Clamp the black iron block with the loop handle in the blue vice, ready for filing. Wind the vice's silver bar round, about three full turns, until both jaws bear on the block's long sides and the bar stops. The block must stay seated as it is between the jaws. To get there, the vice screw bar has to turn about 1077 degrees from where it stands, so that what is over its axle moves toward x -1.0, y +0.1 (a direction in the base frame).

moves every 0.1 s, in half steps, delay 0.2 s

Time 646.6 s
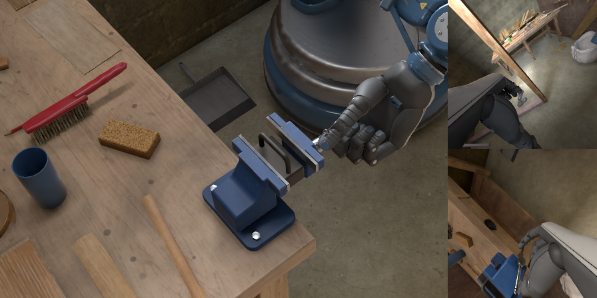C554 R511722404418507443493597522048t502520674i536615679m509562605r486557593l470555585e511679521 L624681503500600500436500577136t521516675i530352677m506351678r482350673l460353646e615683617

Rt542492502i466512496
Rt543491502i466513495
Rt542490502i465514495
Rt542489502i465515495
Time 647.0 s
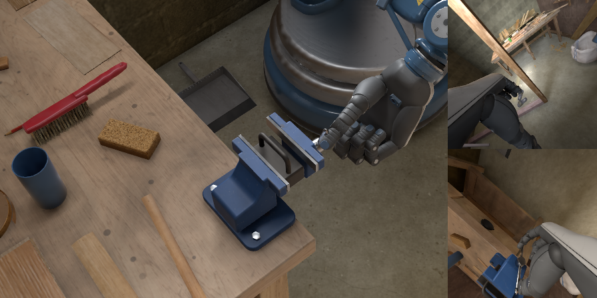C554 R511722404418507443496598518047t501521674i539615679m509562605r486557593l470555585e510679523 L624681503500600500436500577136t521516675i530352677m506351678r482350673l460353646e615683617

Rt542488502i465516495
Rt542487502
R492500499468500479500t542486501i465517494
Rt540485502i464518494
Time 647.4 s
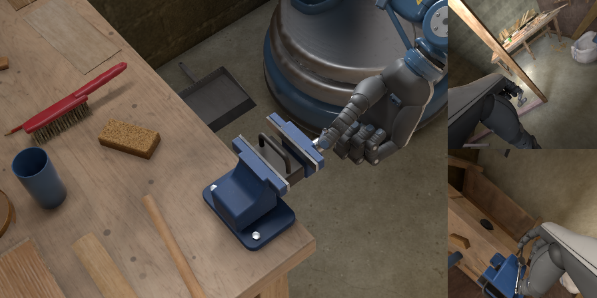C554 R511722404419507442497599517047t501520674i538615679m509562605r486557593l470555585e510679523 L624681503500600500436500577136t521516675i530352677m506351678r482350673l460353646e615683617

R492500499468500479500t540484502i464519494
R492500499468500479500t542483502i464520494
R492500499468500479500t540482501i464521493
R492500499468500479500t542481501i464522493
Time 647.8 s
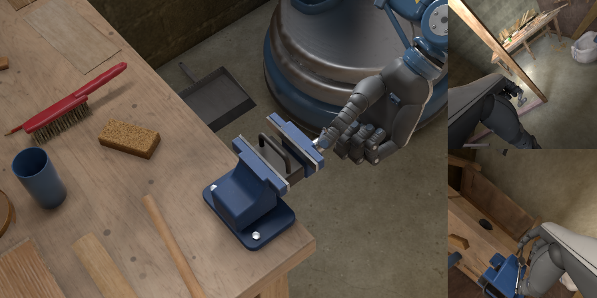C554 R511722404419507442498599515047t501520674i538615679m509562605r486557593l470555585e509680524 L624681503500600501436500577136t521516675i530352677m506351678r482350673l460353646e615683617

Rt539480501i463523493
R492500499467500477500t540479501i463524493
Rt540478501i463525492
R492500499468500479500t541477501i462526492
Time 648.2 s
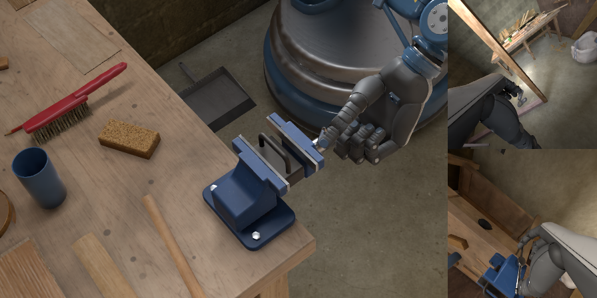C554 R511722404419507442499599513047t501521674i538615679m509562605r486557593l470555585e509680525 L624681503500600500436500577136t521516675i530352677m506351678r482350673l460353646e615683617

R492500499468500479500t542476501i462527492
Rt542475501i462528492
R492498499469500477500t542474500i462529491
Rt542473500i462530491
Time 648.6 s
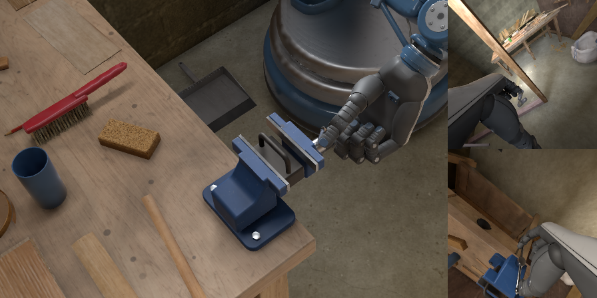C554 R511722404419507441500599511047t500521674i538615679m509562605r486557593l470555585e508680526 L624681503500600500436500577136t521516675i530352677m506351678r482350673l460353646e615683617

R490500501467502477500t542472500i462530491
Rt542471500i462531491
R490500499469502477500t542470499i461532490
R490498499469500477500t543469499i462533490
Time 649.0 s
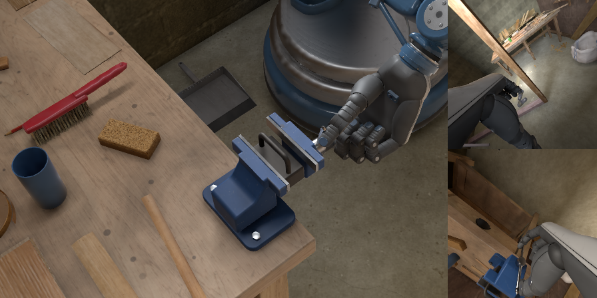C554 R511722405419506441501600509047t499521674i538616679m509562605r486557593l470555585e507680527 L624681503500600501436500577136t521516675i530352677m506351678r482350673l460353646e615683617

R490498499469500475500t542468499i461534489
Rt542467499
R492500499469502477500t541466498i461535488
hold
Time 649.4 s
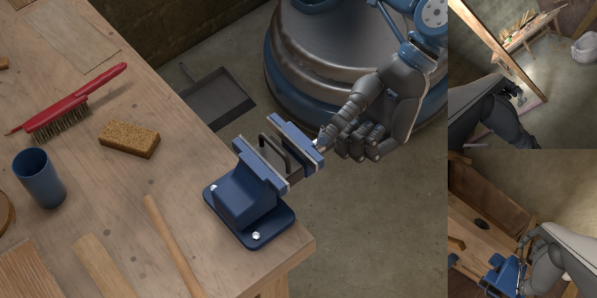C554 R511722405420506441502600507047t498521674i538616679m509562605r486557593l470555585e507680528 L624681503500600501436500577136t521516675i530352677m506351678r482350673l460353646e615683617

Rt540468498i461536488
R492498499469502477500t541470498i462537488
Rt539472498i462538487
R492500499469500477500t539474499
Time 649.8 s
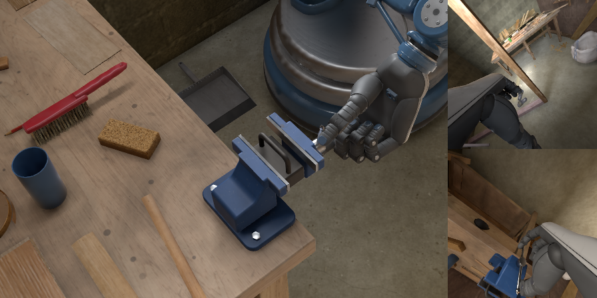C554 R511722405419506441503600507047t498520674i536616679m509562605r486557593l470555585e507680528 L624681503500600500436500577136t521516675i530352677m506351678r482350673l460353646e615683617

Rt536476499
R494500499469500477500t538475500
R494502497t535475500
R494502497470500479500t534475500
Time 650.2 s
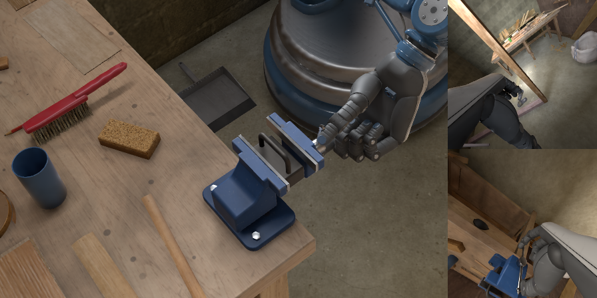C554 R511721405420507441505600505046t497522673i536617679m509562605r486557593l470555585e506680529 L624681503500600500436500577136t521516675i530352677m506351678r482350673l460353646e615683617

Rt533475500
R494502497470502479500t532475501
Rt533475501
R496502496470500479500t528475501
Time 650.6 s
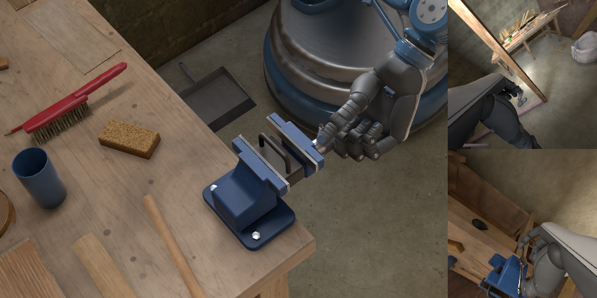C554 R511721405420507441506600504046t496523672i535618679m509562605r486557593l470555585e506680529 L624681503500600500436500577136t521516675i530352677m506351678r482350673l460353646e615683617

R496502496t531475501
Rt530475501
Rt525476501i463537488
R496502496470500479500t526476501
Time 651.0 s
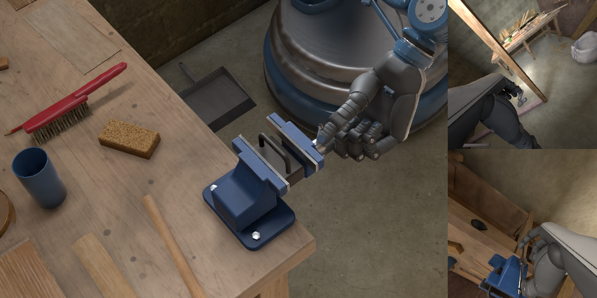C554 R511721405420507441507600503046t496523672i535618679m509562605r486557593l470555585e505681530 L624681503500600500436500577136t521516675i530352677m506351678r482350673l460353646e615683617

Rt523476501
hold
Rt526476501
R496504496470500479500
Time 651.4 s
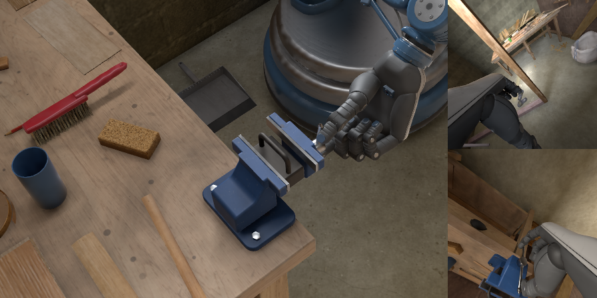C554 R511721405420507441508600501046t496523672i535618679m509562605r486557593l470555585e505681530 L624681503500600500436500577136t521516675i530352677m506351678r482350673l460353646e615683617

hold
Rt526476501
R496502496470502479500t523476501
hold
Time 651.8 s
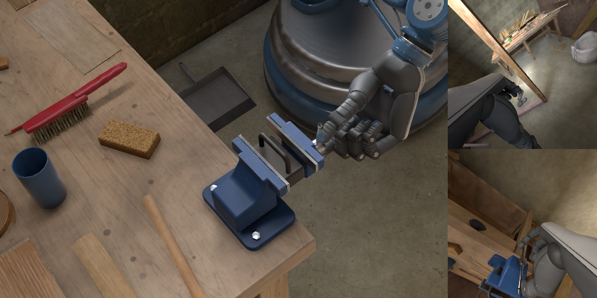C554 R511721405420507441508600500046t496522672i535618679m509562605r486557593l470555585e505681531 L624681503500600500436500577136t521516675i530352677m506351678r482350673l460353646e615683617

hold
Rt526476501i463536487
R496502496470500479500t523476501i464536487
hold
hold
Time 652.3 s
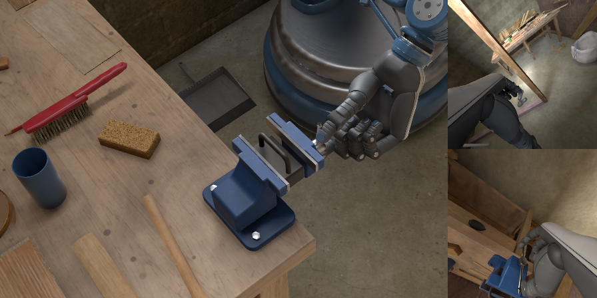C554 R511721405420507441509600499046t496523672i535618679m509562605r486557593l470555585e505681531 L624681503500600500436500577136t521516675i530352677m506351678r482350673l460353646e615683617

R496502496470500479500t526476501
Rt523476501
Rt528476501i464536487
Rt527476501
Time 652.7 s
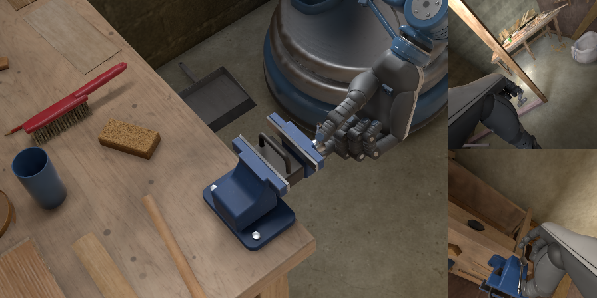C554 R511721405420507440510599498046t496522672i534618679m509562605r486557593l470555585e504681532 L624681503500600500436500577136t521516675i530352677m506351678r482350673l460353646e615683617

R495502494470502479500t523476501
hold
R495502494470500479500
Rt526476501
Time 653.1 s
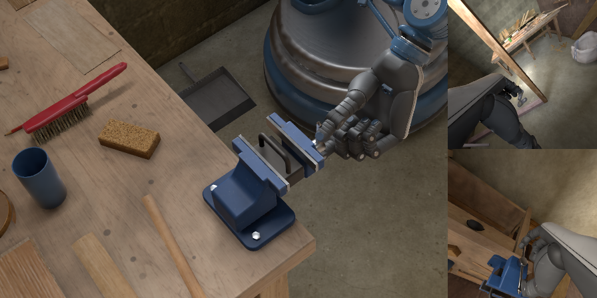C554 R511721405420507441511599497046t496522672i534618679m509562605r486557593l470555585e504681532 L624681503500600500436500577136t521516675i530352677m506351678r482350673l460353646e615683617

Rt523477501
R496502496472502479500t526476501i464537487
R496502496470502479500
hold
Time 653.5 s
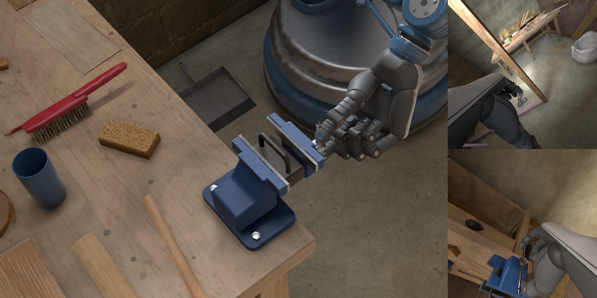C554 R511721405420507440512599495046t496522672i534618679m509562605r486557593l470555585e504681533 L624681503500600500436500577136t521516675i530352677m506351678r482350673l460353646e615683617

R496502496472500479500t522477501
R496502496472500479500
hold
R497502494472502479500t526476501
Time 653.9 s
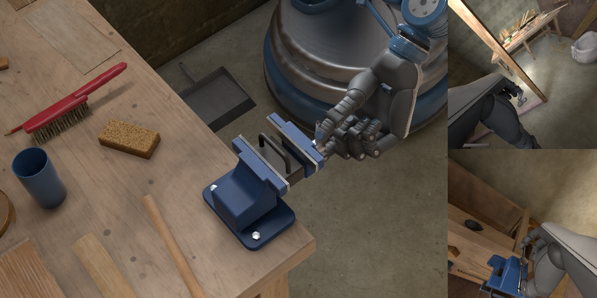C554 R510721405420506440512599494046t496523672i532618679m509562605r486557593l470555585e504681533 L624681503500600500436500577136t521516675i530352677m506351678r482350673l460353646e615683617

R497502494471502477500t523476501
Rt526476501
R495502494471500477500t523476501
Rt526476501
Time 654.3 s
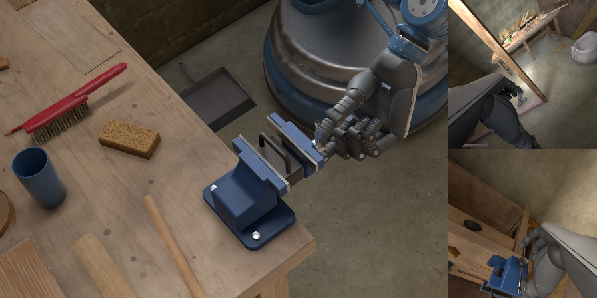C554 R510721405420506440513599493046t496523672i532618679m509562605r486557593l470555585e504681533 L624681503500600500436500577136t521516675i530352677m506351678r482350673l460353646e615683617

hold
Rt523476501
hold
R497502494
hold
